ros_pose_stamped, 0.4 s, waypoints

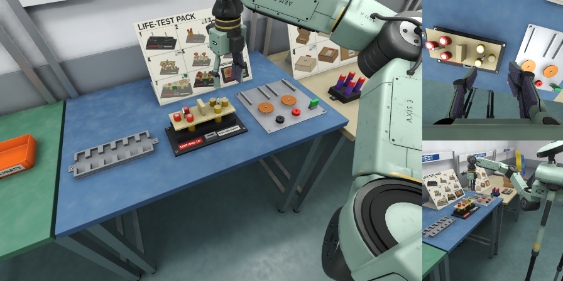R 741 -15 169, 0 1 -100, 21 -98 -1, 64. Base. Camera 236 232 517, 63 -22 -74, -39 -92 -5
pose: {position: {x: 0.7409, y: -0.0147, z: 0.1690}, orientation: {x: -0.995, y: -0.104, z: 0.001, w: 0.003}}
gripper: {position: 0.0635}
base: {forward: 0.0000, left: 0.0000, turn_left: 0.000}

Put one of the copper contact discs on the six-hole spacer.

pose: {position: {x: 0.7302, y: -0.1458, z: 0.0807}, orientation: {x: -0.971, y: -0.238, z: 0.000, w: 0.000}}
gripper: {position: 0.0724}
base: {forward: -0.0001, left: 0.0003, turn_left: 0.000}
